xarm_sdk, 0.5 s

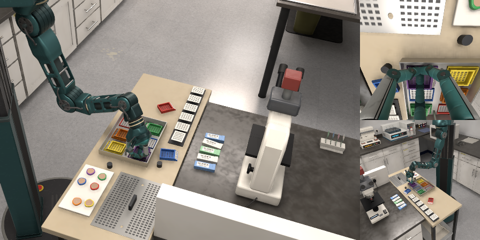R 416 -261 930, 0 0 -100, -52 85 0, 0, tips 0 -7 150, 6 3 151, -10 6 151. Base. Camera 240 -1376 2136, 22 72 -66, 97 -22 8
arm.set_servo_cartesian([416.0, -260.9, 929.9, 179.9, -0.1, -148.4])
arm.set_gripper_position(1)
arm.move_thumb(0.0, -7.2, 149.9)
arm.move_index(5.8, 3.3, 151.4)
arm.move_middle(-9.9, 5.7, 151.3)
base.move(0.0, 0.0, 0.0)

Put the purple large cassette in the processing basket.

arm.set_servo_cartesian([416.0, -261.0, 916.9, 180.0, -0.1, -148.5])
arm.set_gripper_position(43)
arm.move_thumb(0.0, 5.1, 142.7)
arm.move_index(-14.3, -7.7, 136.2)
arm.move_middle(12.1, -7.3, 136.3)
